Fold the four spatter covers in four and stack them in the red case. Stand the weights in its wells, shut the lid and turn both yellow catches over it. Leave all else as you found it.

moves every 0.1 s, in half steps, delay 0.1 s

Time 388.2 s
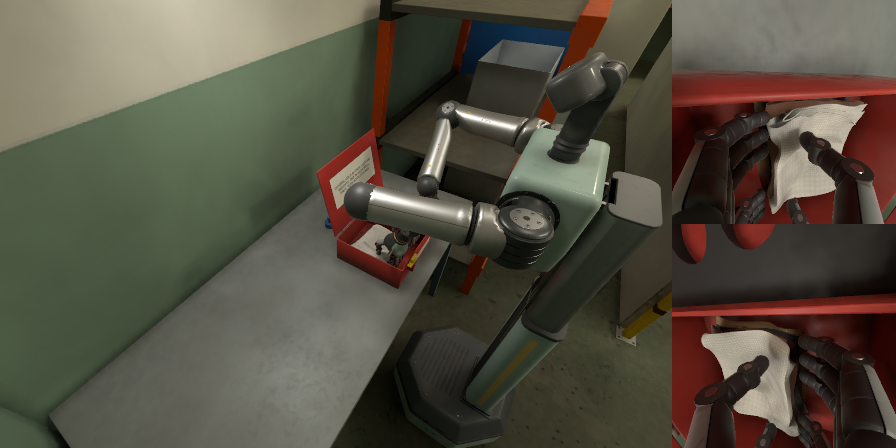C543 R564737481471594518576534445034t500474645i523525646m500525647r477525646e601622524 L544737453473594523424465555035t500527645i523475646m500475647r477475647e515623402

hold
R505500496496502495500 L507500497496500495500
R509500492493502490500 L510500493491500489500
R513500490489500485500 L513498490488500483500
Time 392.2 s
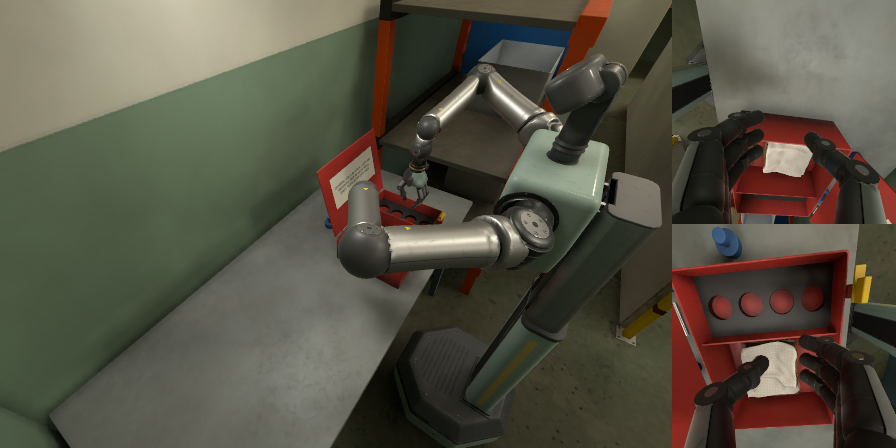C543 R571699498500600500581500441034t500473645i523525646m500525647r477525646e626596537 L516703419508598518413498549046t500533645i523469646m500469647r477469647e513606337

L449508431513490495500
L449508432513490495500e537522419
L449508431512492493500
L449506432513492495500
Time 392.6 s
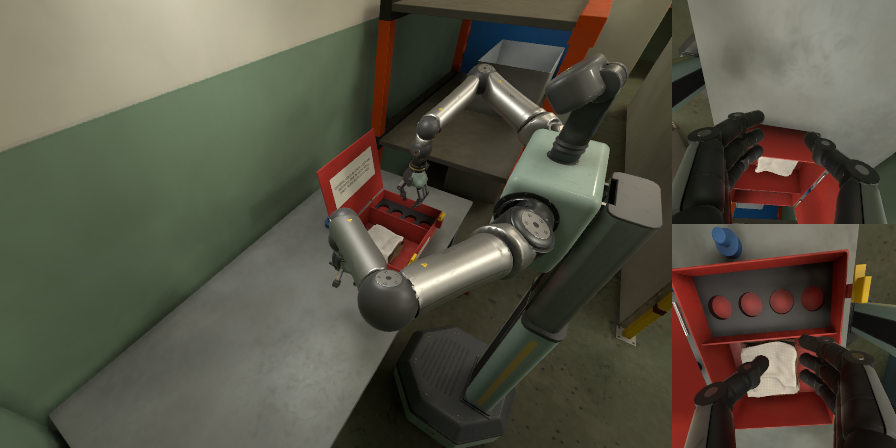C543 R571699498500600500581500441034t500473645i523525646m500525647r477525646e626596537 L504705404512595528410498543046t500533645i523469646m500469647r477469647e522612318

L449508432513492495500
L449508432513492495500
L453506435510492493500
L458504442509492496500
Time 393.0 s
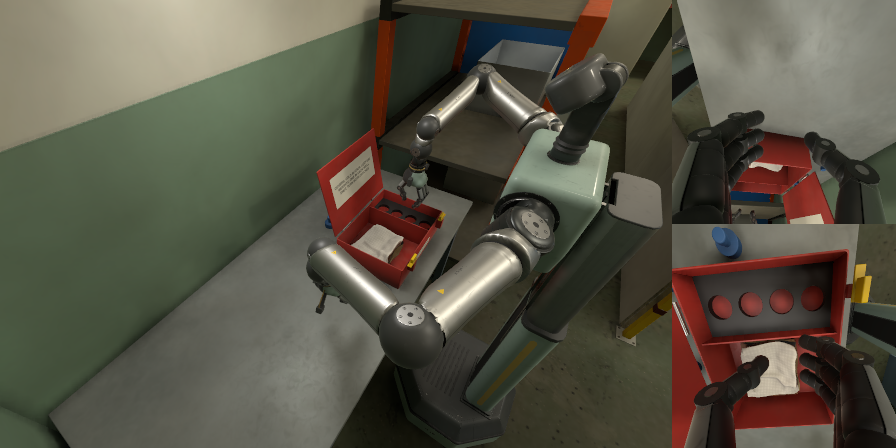C543 R571699498500600500581500441034t500473645i523525646m500525647r477525646e626596537 L493707389514591538407499537046t500533645i523469646m500469647r477469647e529617308

L466504456507494497500
L477504466506496498500
L488500483
hold
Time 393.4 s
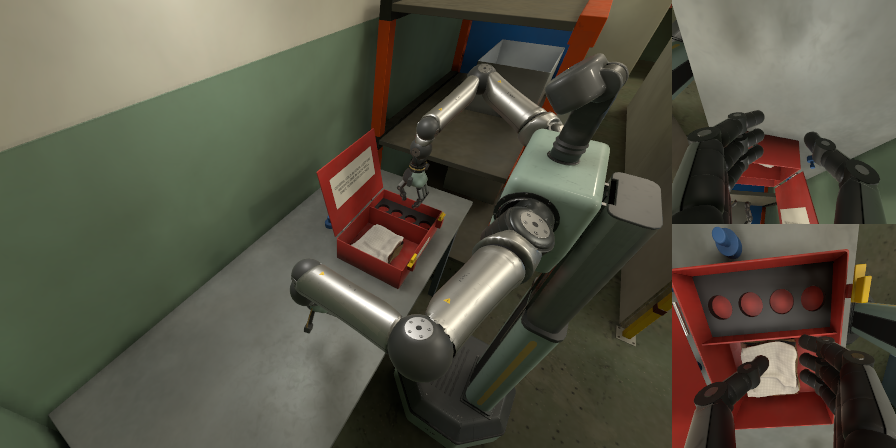C543 R571699498500600500581500441034t500473645i523525646m500525647r477525646e626596537 L487708381515589543406500534046t500533645i523469646m500469647r477469647e531618306

L503496501500500500500
hold
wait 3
L503498503
hold
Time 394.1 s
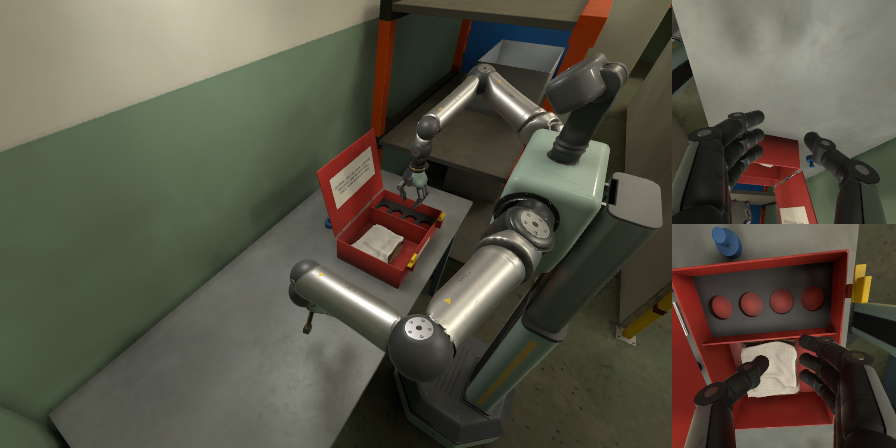C543 R571699498500600500581500441034t500473645i523525646m500525647r477525646e626596537 L487708382515589543406500534046t500533645i523469646m500469647r477469647e531618306

hold
L504498500
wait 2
B501502497
B502506488
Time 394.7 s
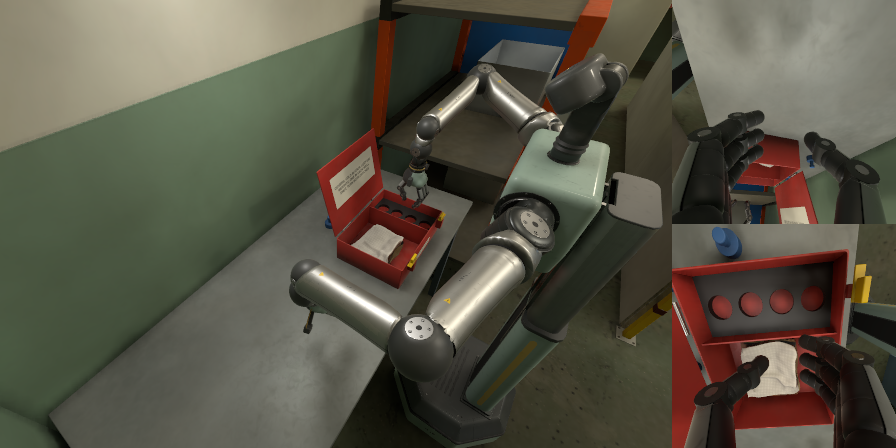C543 R571699498500600500581500441034t500473645i523525646m500525647r477525646e626596537 L487708382515589543406500534046t500533645i523469646m500469647r477469647e531618306

B504513476
B507520463
B510526451
B512531442
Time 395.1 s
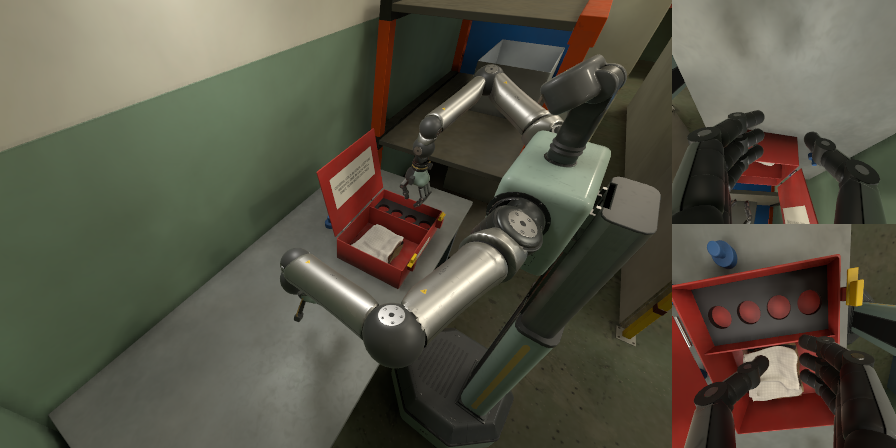C543 R575699501499600500574500433034t500473645i523525646m500525647r477525646e633596533 L479707394519589541410499544046t500533645i523469646m500469647r477469647e514618314

B513535435
B515539428
B515539426
B516539425
